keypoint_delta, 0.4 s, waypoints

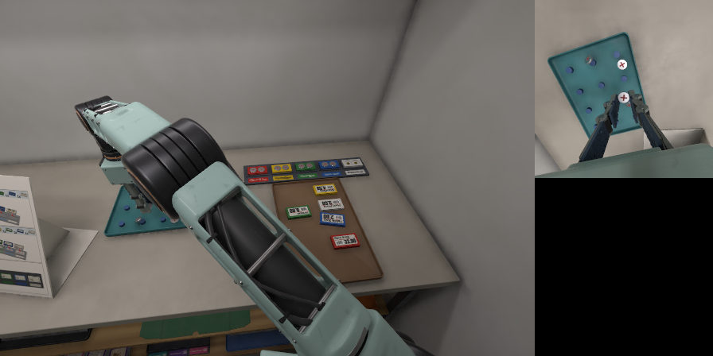R -346 556 462, 0 100 0, 11 0 -99, 23. Base. Camera 638, 0 70 71, 100 0 0

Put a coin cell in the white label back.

R500500500500500495499500505 B504481500
